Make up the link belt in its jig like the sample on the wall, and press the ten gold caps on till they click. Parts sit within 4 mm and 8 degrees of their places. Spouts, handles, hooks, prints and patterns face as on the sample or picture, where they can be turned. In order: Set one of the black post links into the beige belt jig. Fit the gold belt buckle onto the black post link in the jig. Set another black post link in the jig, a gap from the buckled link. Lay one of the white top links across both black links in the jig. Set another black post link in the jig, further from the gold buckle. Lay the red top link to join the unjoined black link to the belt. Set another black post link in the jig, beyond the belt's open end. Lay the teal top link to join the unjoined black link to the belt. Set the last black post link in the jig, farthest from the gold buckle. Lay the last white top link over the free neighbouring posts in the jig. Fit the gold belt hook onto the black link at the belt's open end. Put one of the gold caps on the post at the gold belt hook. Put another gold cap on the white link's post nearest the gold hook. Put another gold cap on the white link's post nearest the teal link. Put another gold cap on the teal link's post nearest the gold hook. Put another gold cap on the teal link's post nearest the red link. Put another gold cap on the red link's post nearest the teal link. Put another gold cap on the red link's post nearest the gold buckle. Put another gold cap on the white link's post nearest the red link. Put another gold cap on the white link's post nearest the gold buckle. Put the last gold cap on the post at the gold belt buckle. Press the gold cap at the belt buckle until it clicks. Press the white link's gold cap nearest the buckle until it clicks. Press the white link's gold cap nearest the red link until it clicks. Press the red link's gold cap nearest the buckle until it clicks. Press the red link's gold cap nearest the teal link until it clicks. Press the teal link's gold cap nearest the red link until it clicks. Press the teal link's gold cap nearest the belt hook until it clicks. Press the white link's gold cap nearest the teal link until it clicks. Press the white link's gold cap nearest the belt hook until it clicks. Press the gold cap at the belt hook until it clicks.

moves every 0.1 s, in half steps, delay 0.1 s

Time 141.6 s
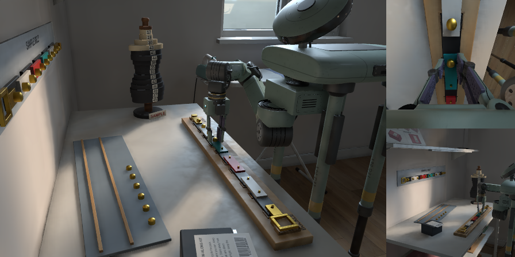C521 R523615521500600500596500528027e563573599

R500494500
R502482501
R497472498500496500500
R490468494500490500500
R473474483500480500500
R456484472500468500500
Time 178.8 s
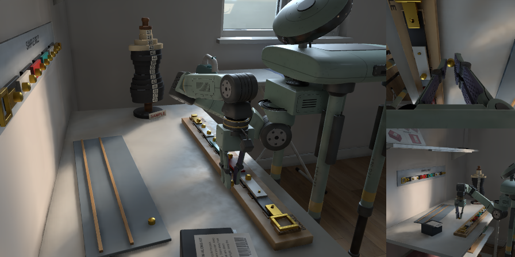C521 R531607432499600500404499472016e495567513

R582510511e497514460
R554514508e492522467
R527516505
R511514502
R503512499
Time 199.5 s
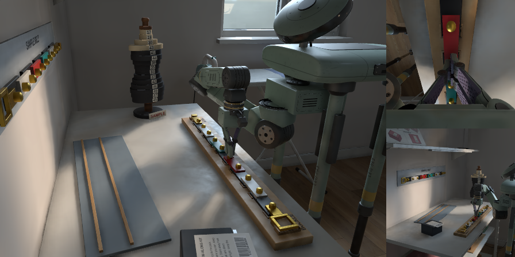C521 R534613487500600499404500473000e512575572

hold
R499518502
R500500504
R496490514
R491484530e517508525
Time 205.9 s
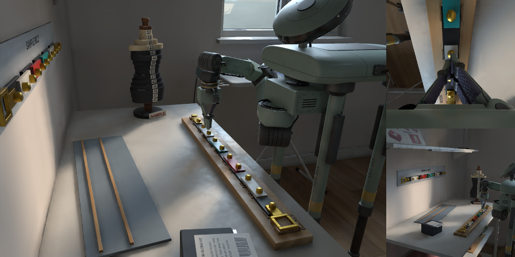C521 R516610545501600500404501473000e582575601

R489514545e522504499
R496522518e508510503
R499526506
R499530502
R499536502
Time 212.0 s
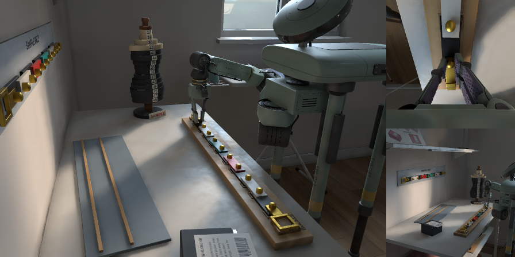C521 R508615573500600500404500473017e588582603

hold
hold
hold
R498498499
R498480499
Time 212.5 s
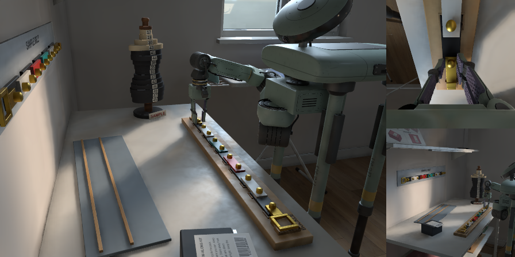C521 R509615573500600500404500473027e589583603

R500456500500500500533
R500430500e501448484
R500416500
R500408500e481460488
R500412500e470480495
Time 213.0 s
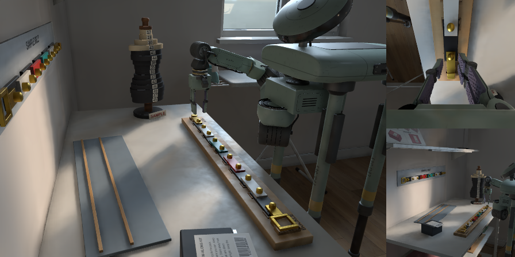C521 R509602573500600500404500473037e588574600

R500440500e476486497
R500476500
hold
hold
hold
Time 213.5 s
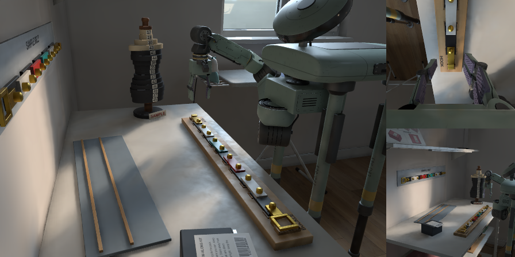C521 R508589573500600500404500473060e583571599

hold
hold
hold
hold
hold
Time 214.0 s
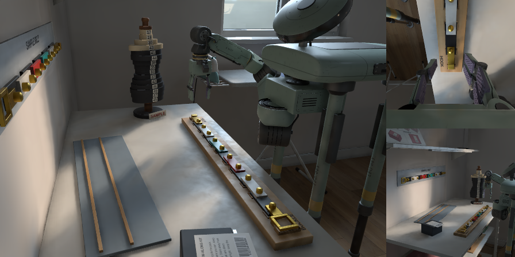C521 R508590573500600500404500473060e583571600

hold
hold
hold
hold
hold
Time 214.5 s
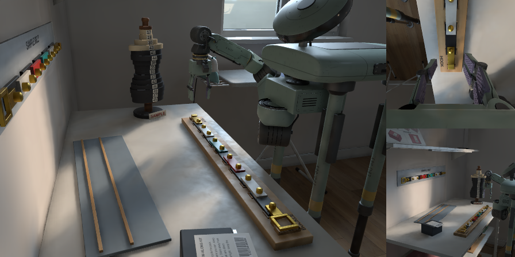C521 R508590573500600500404500473060e583571600

done
